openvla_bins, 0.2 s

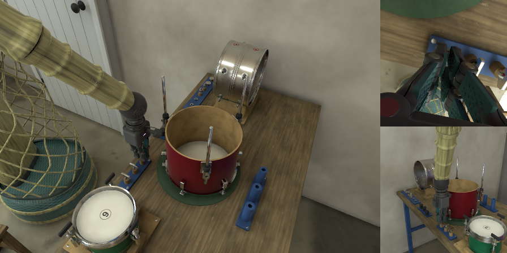R -180 101 933, -2 71 70, -46 62 -64, 5. Base. Camera 1556, 2 -71 -70

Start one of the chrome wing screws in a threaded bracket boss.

128 122 123 128 128 128 0 128 128 128
